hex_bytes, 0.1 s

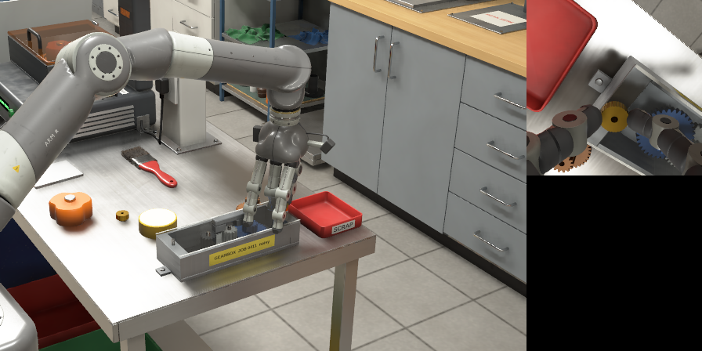R 58 836 1578, 0 100 0, -40 0 -91, 22, tips 0 -23 175, 30 94 176, 0 22 178, -30 99 175. Camera 919, 1 44 90, 100 -2 0

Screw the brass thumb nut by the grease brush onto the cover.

7FF8057EA800800800D5C8007EC802800800800800816804800800800
